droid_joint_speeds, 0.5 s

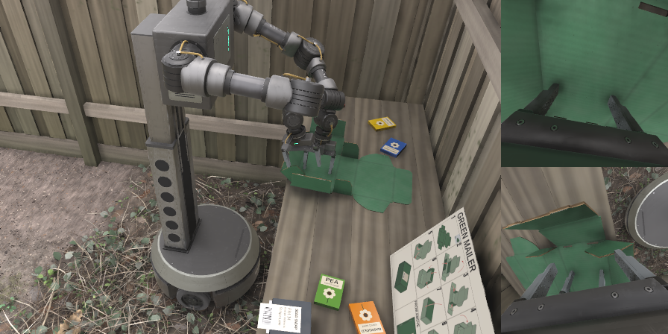R joints 89 9 -121 112 -66 -27 108, 456 -106 910, 27 -3 -96, -96 9 -27, 107. L joints 68 4 -101 66 -57 -7 54, 510 -13 817, -2 -26 -97, 100 -10 0, 92. Torso joints 840. Base. Camera 504 -1369 1948, -15 75 -65, 98 20 1

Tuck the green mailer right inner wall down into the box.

[-0.02, 0.04, -0.02, -0.32, 0.17, 0.12, -0.36, 0.03, 0.00, 0.00, 0.00, 0.00, 0.00, 0.00, 0.00, 0.16, 0.002, 0.000, 0.000, 0.000]
